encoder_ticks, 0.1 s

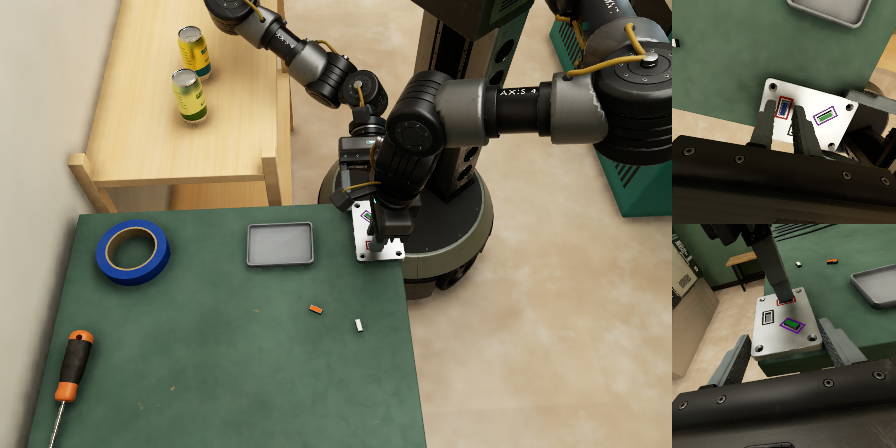R joints 65 -8 -117 97 27 -54 -111, 438 258 14, 57 76 -31, 80 -60 0, 80. L joints 107 48 -120 116 -63 -1 -59, 492 317 33, 12 -8 -99, -57 -82 0, 21. Torso joints 691. Camera 859 633 816, -36 -41 -84, -76 65 1
2791,1962,718,3148,2351,1436,784,80,3269,2596,687,3366,1330,2035,1375,21,691

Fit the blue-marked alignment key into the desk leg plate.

2791,1962,718,3147,2350,1436,785,66,3269,2597,694,3383,1320,2003,1482,21,691
